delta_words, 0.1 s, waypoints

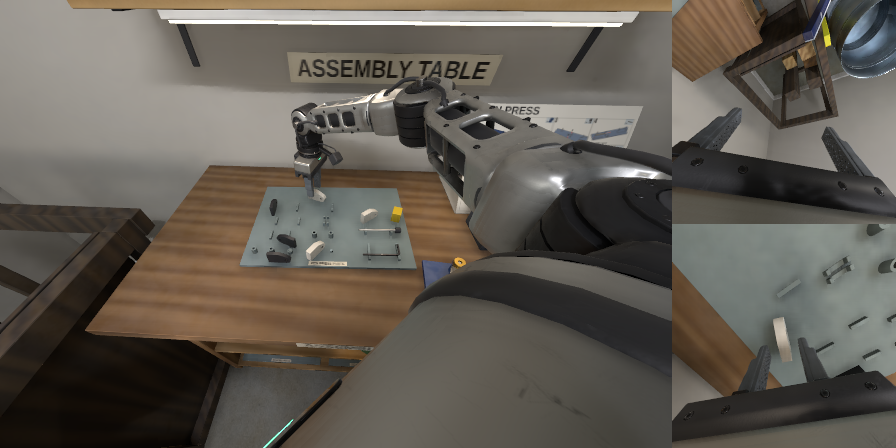R -68 439 545, 0 100 0, -37 0 -93, 38. L -479 -100 -26, -40 88 25, -65 -8 -76, 110. Base. Head -39 48. Camera 1340, 0 74 67, 100 0 0

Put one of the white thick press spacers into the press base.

R up 1 away 1 tipaway 0 close 38 L near 1 tipaway 0 B500500500 E505502
